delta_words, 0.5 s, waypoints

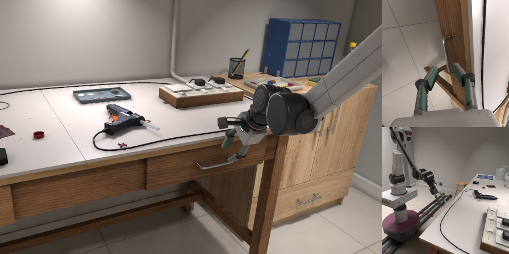R 150 455 960, -29 83 48, -39 -56 73, 35. Camera 559, 3 37 93, 100 -7 0

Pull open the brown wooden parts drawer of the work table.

R left 4 down 29 away 24 tipaway 1 ccw 2
